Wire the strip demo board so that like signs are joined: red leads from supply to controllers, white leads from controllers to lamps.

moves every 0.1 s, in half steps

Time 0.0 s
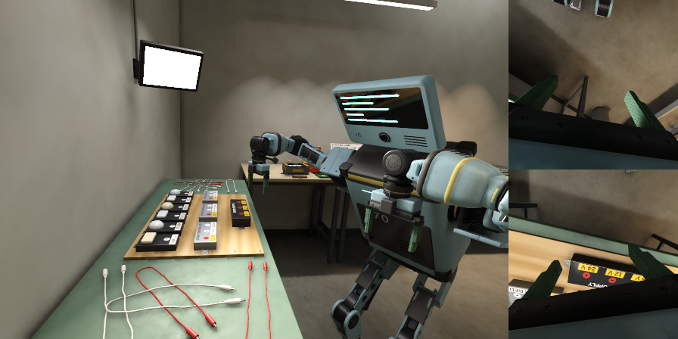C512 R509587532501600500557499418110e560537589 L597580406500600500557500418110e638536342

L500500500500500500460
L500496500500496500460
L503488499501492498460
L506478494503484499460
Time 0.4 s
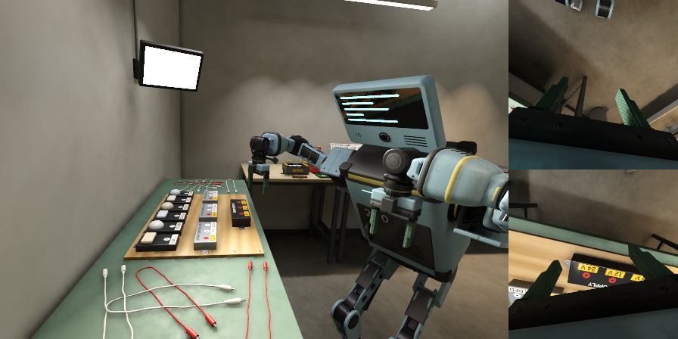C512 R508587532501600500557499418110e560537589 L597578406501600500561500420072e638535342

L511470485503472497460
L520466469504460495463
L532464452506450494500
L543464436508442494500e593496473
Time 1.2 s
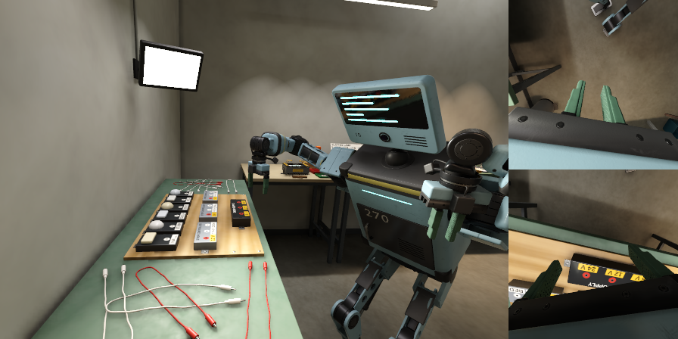C512 R508587532501600500557499418110e560537589 L614564380502599514599500485028e671536334

L556476409509442499500
L556478409509442499500
L554480410508442501500
L551484411508442502500
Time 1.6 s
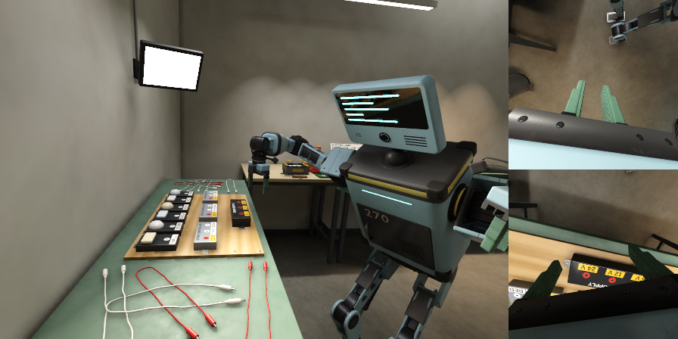C512 R508587532501600500557499418110e560537589 L626559361494598520596500529028e692543335

L551488413510440503500
L546496422510444503500
L536506434507448504500
L524514451503456503500
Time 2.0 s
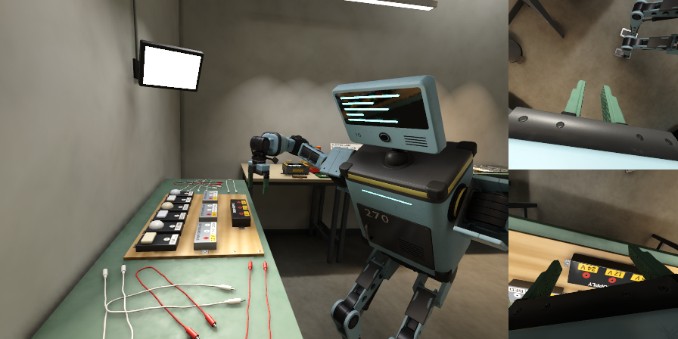C512 R509587532501600500557499418110e560537589 L635559345482596522576500564028e706549339

L514522469503464503500
L505526483501478503500
L500526494499490502500
L498518499
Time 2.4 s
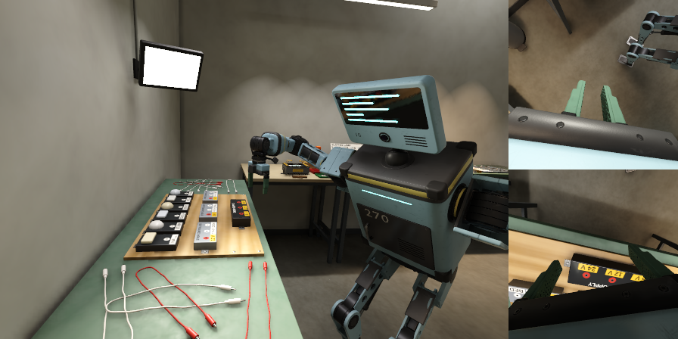C512 R509587532501600500557499418110e560537589 L636564342478596520567500575028e712553342

hold
L500502500
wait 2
R500496500e502492501 L500494500
R500482500e504476499 L500482500e500484500
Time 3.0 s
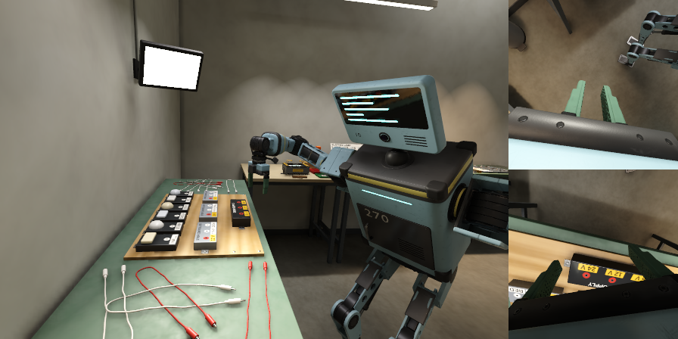C512 R509586532501600500557499418110e560536589 L636565342478596519567500575028e713553342

R500466500e504460499 L500468500e498472499
R500454500499500502500e504456499 L502454501e494466498
R500454500e502460501 L502454501e492466498
R500458500e500464500 L499460502e494470498
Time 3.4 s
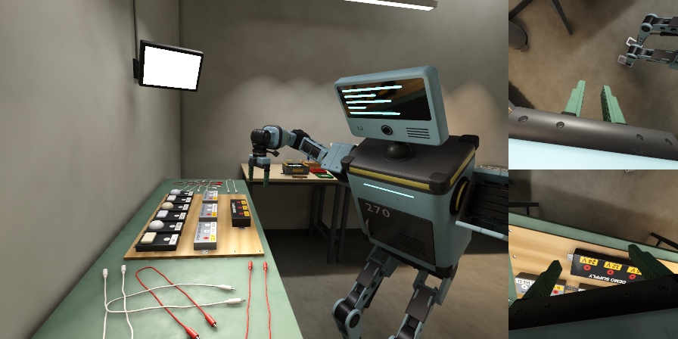C512 R509577532500600500557500418110e561528589 L636556342478596519567500574028e712546342

R500464500e497468501 L498464499e496472499
R500466500e497468501 L500464500499500502500e498470499
R500460500e497464501 L500460500e498466499
R500458500e497464501 L500458500e498462499
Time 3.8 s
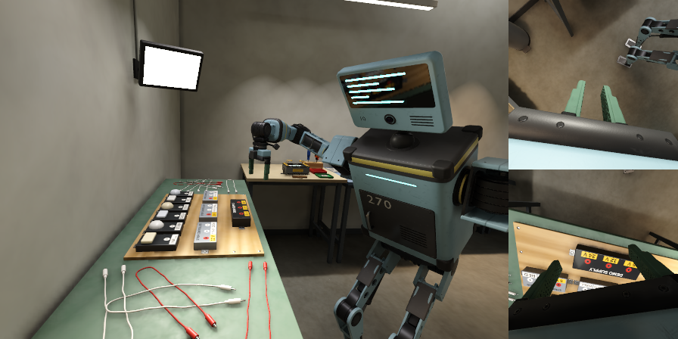C512 R509569532500600499557500418110e561520589 L636547342477595519567501574028e711539341

R500458500e497464501 L500458500e496462499
R500460500e497466501 L500460500e494464498
R500466500e496468501 L498466499e496468499
R500480500e495474503 L498480499501500498500e501470503
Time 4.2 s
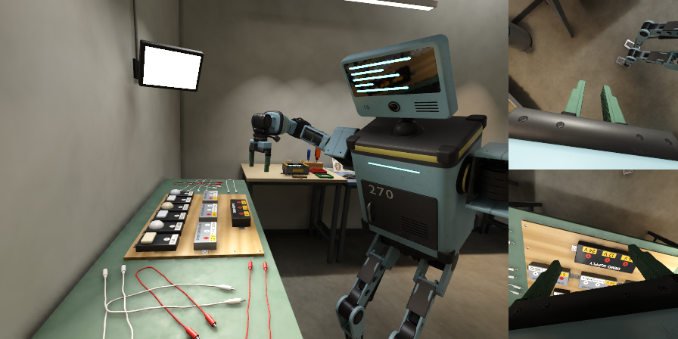C512 R509561532500600499557500418110e560513589 L636539342477595519567501575028e710532341

R500496500501500498500e496486501 L500496500e502486501
Re497496497
hold
hold
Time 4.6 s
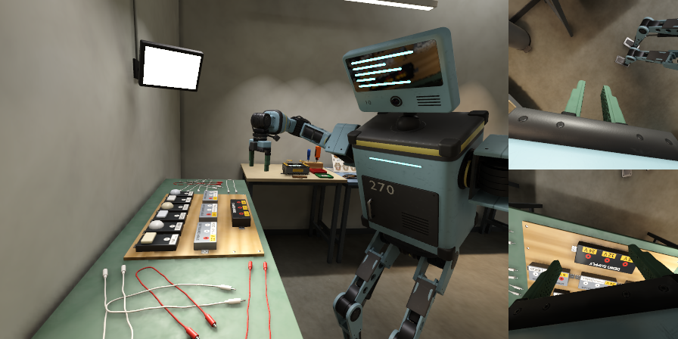C512 R509560532501600500557499418110e560511589 L636539342478596519567500575028e710530341

R500496500 L500498500
B501499499
B506496494
B514491485
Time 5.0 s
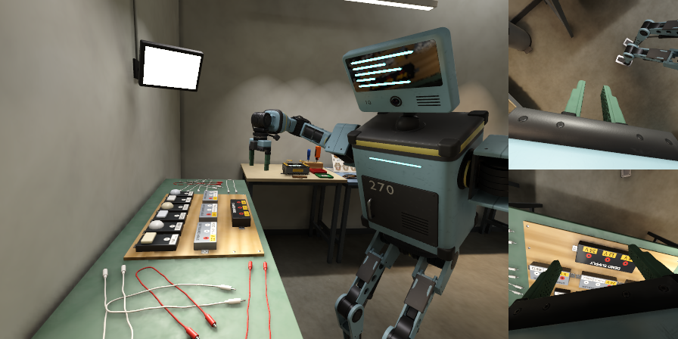C512 R508559533501600500556500417110e560511590 L634538342478596519567501574028e708530341

B523484475
B532478466
B539472459
R496502501 B545468452
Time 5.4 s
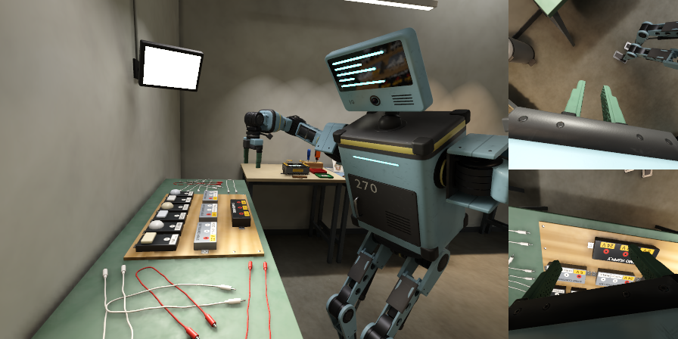C512 R499560547500600500548500412110e555511599 L606538344480596522574501567028e679530337

B549464448
B551462445
L497498501 B552462444
B551463444
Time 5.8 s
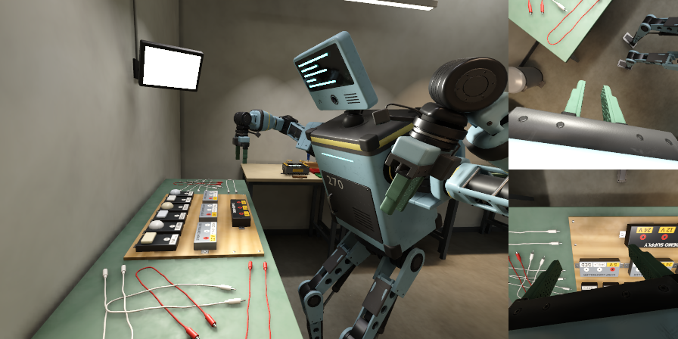C512 R484560573501600500533499406110e549511614 L557538356484596525584500555028e629530336

B548465447
B543468453
B538473459
B530479467
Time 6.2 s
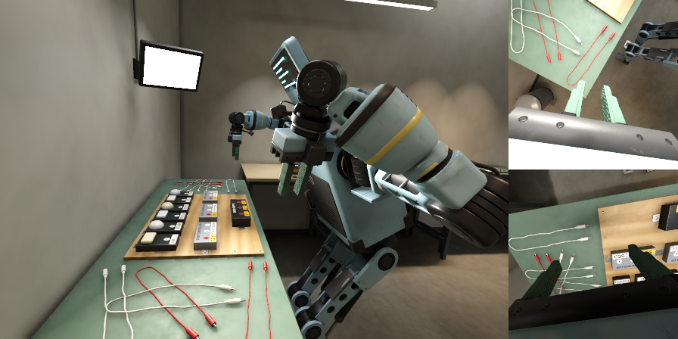C512 R476560595501600499521499402110e546511629 L520538370487596526590500543028e585530342

B522484476
B513491486
hold
hold
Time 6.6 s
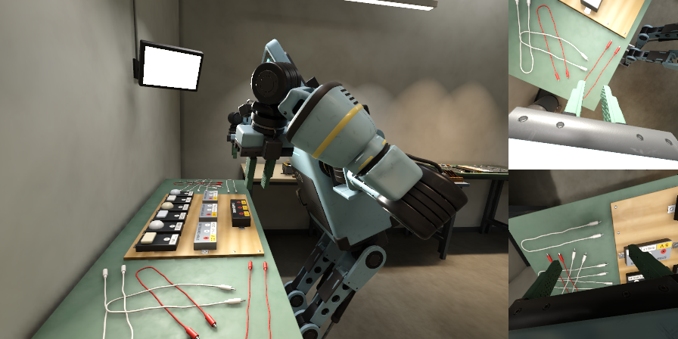C512 R474560607501600499515499401110e546511635 L503538379489596527593500537028e570530346

hold
hold
hold
hold
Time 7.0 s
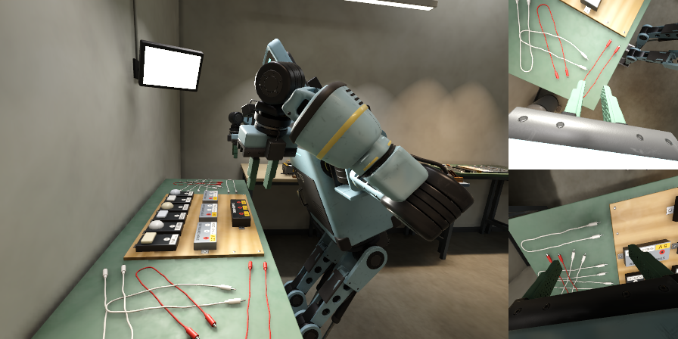C512 R475560606501600499515499401110e546511634 L504538379489596527593500537028e571530346

hold
L500500500500496500500
L496502501500488500500
L487504506502478501500
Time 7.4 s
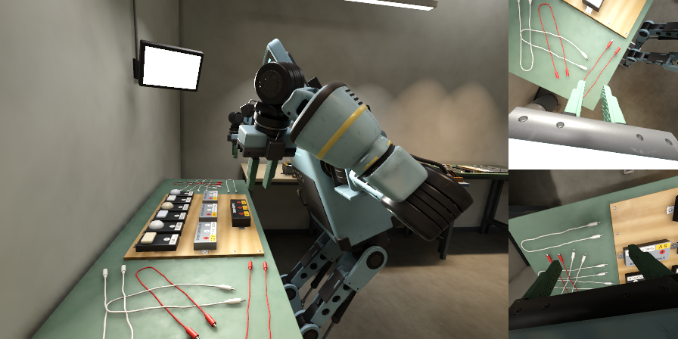C512 R475560606501600499515499401110e546511634 L504538379488596527592500539028e571530346

L477508512502468501500
L459514523502454501500
L441520534502446501500
L426526541501442503500
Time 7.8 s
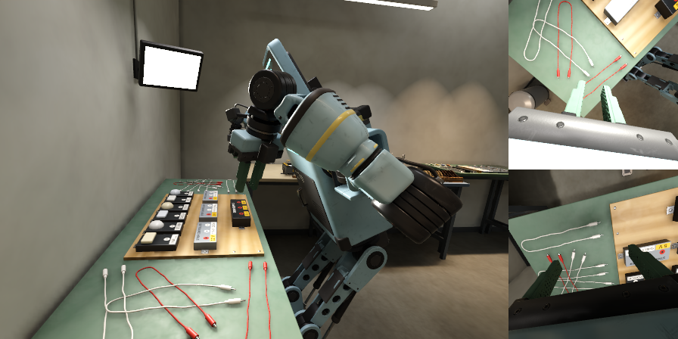C512 R475560606500600500515499401110e546511634 L498541382481595523577500563028e565532346

L419530543503440503500
L413532548503440503500
L411534549501440503500
L406538552501440503500
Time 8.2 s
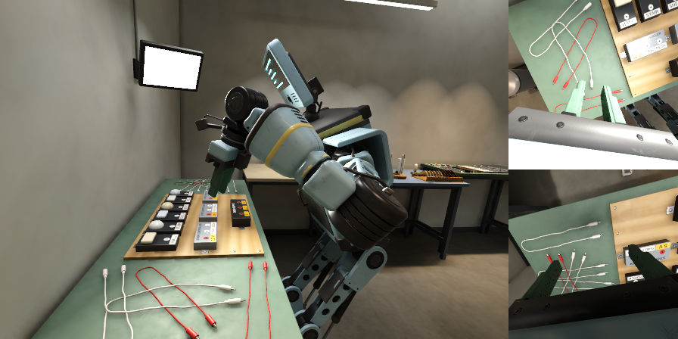C512 R475560606501600500515500401110e546511634 L477548393470595512538500592028e547538350

L405542554501440503500e410510538
L405546554501440503500e412502545
L406548550501438504500e414508552
L407554548501440504500
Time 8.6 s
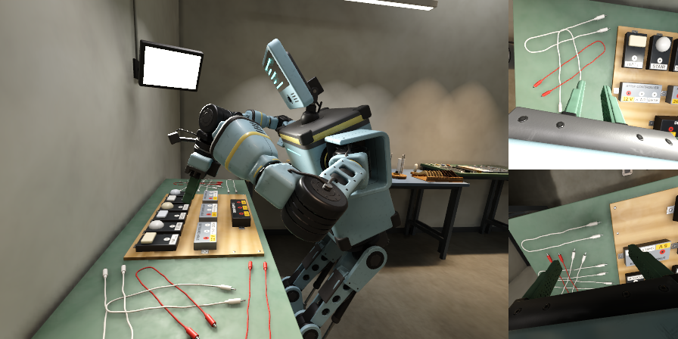C512 R475560606500600500515500401110e546511634 L457558405466594498494500600028e528540360

L409566549499440502500
L415580544499440502500
L423592538499442502500
L439602527499450502500
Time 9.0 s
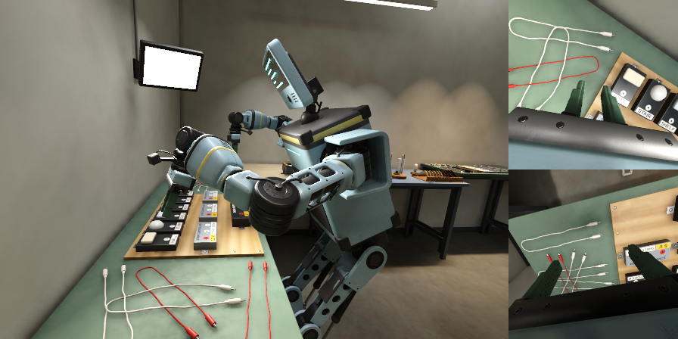C512 R474560606501600500515499401110e546511634 L439574414468593483453500588028e511547376

L455606515499460502500
L473596504499474502500
L488578498499488502500
L495552496
